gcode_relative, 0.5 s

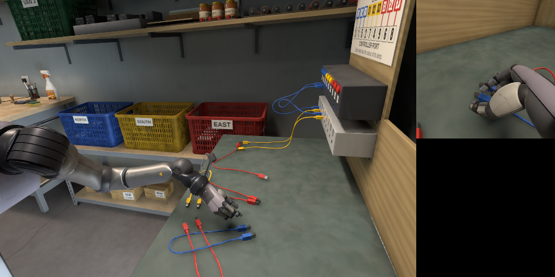R 239 -587 53, 32 -67 -67, -90 -43 0, 12, tips 13 22 105, 12 56 105, 5 36 62, -9 34 55. Base. Camera -317 -678 521, 89 26 -39, 25 -97 -7

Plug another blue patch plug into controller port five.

G91 G1 X-0.7 Y0.3 Z0.4 A0.0 B0.0 C0.0 S11.4
M100 (base) -66.3 24.0 0.7
